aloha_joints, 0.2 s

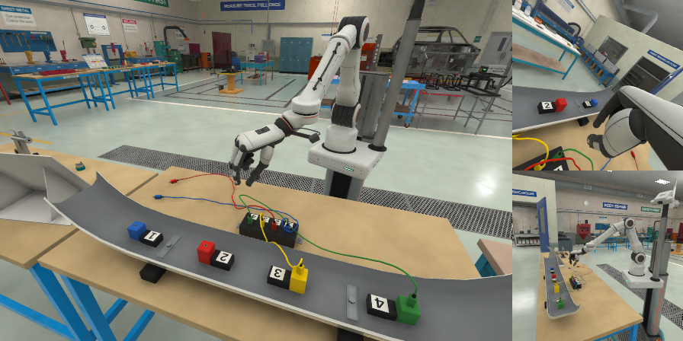R joints -4 16 112 -93 33 96, 731 -55 197, 26 -17 -95, 82 -47 31, 6, tips 21 47 177, 23 86 178, 9 61 105, -14 57 94, -31 55 84. Torso joints 564. Base. Camera 1200 372 580, -68 -55 -48, -63 77 2
[-0.069, 0.276, 1.948, -1.616, 0.570, 1.671, 0.04, 0.021, 0.047, 0.177, 0.023, 0.086, 0.178, 0.009, 0.061, 0.105, -0.014, 0.057, 0.094, -0.031, 0.055, 0.084, 0.564, 0.000, 0.000, 0.000]

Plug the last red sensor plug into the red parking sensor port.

[0.057, 0.258, 1.969, -1.627, 0.379, 1.566, 0.04, 0.021, 0.047, 0.177, 0.022, 0.085, 0.178, 0.009, 0.061, 0.106, -0.014, 0.057, 0.094, -0.030, 0.055, 0.085, 0.564, 0.000, 0.000, 0.000]
